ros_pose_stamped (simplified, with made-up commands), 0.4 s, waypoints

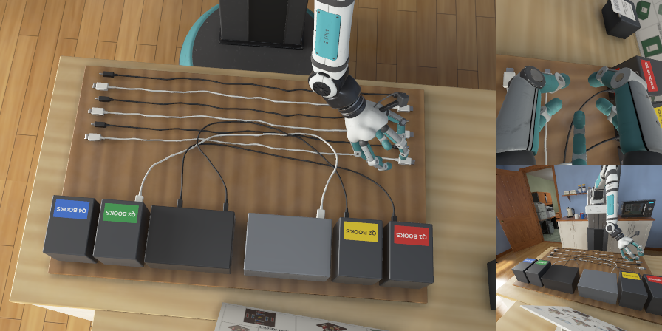R 594 325 123, 40 66 -63, 71 -66 -24, 50, tips 0 -33 146, 32 -11 147, 20 27 147, -19 27 146, -32 -11 146. Base. Camera 1075 31 1412, -31 -2 -95, -7 100 0
pose: {position: {x: 0.5944, y: 0.3246, z: 0.1226}, orientation: {x: -0.848, y: -0.313, z: -0.336, w: 0.265}}
gripper: {position: 0.0504}
thumb: {thumb_x: 0.0000, thumb_y: -0.0331, thumb_z: 0.1461}
index: {index_x: 0.0318, index_y: -0.0107, index_z: 0.1467}
middle: {middle_x: 0.0198, middle_y: 0.0267, middle_z: 0.1467}
ring: {ring_x: -0.0194, ring_y: 0.0270, ring_z: 0.1464}
little: {little_x: -0.0319, little_y: -0.0108, little_z: 0.1464}
base: {forward: 0.0000, left: 0.0000, turn_left: 0.000}

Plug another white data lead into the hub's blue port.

pose: {position: {x: 0.5727, y: 0.3148, z: 0.1136}, orientation: {x: -0.801, y: -0.441, z: -0.277, w: 0.295}}
gripper: {position: 0.0507}
thumb: {thumb_x: 0.0000, thumb_y: -0.0336, thumb_z: 0.1466}
index: {index_x: 0.0320, index_y: -0.0108, index_z: 0.1467}
middle: {middle_x: 0.0197, middle_y: 0.0265, middle_z: 0.1467}
ring: {ring_x: -0.0194, ring_y: 0.0271, ring_z: 0.1465}
little: {little_x: -0.0316, little_y: -0.0107, little_z: 0.1463}
base: {forward: 0.0002, left: 0.0000, turn_left: -0.001}
